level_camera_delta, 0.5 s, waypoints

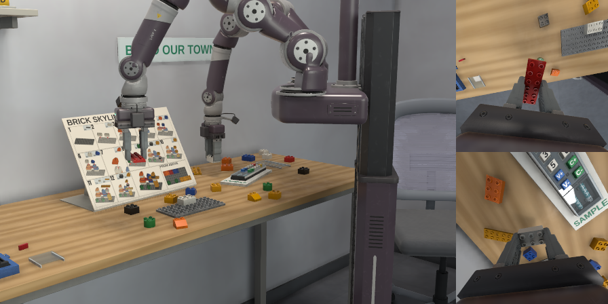R -57 404 1994, 0 100 1, 51 1 -86, 46. L -242 279 1404, 0 100 0, 93 1 36, 31. Base. Camera 1261, 0 19 98, 100 1 0

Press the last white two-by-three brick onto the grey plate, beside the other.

R472493307499567501490 L500500499500500500469 B500500500
